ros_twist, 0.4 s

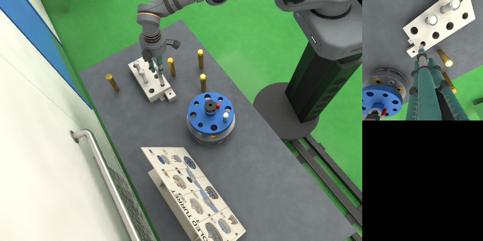R 751 -51 185, 9 -1 -100, 42 -91 5, 24. Base. Camera 729 670 1122, -1 -43 -90, -96 25 -11

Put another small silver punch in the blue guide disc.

twist: {linear: {x: -0.066, y: 0.187, z: 0.109}, angular: {x: 0.00, y: 0.00, z: 0.00}}
gripper: {position: 0.016}
cmd_vel: {linear: {x: 0.000, y: 0.000}, angular: {z: 0.000}}
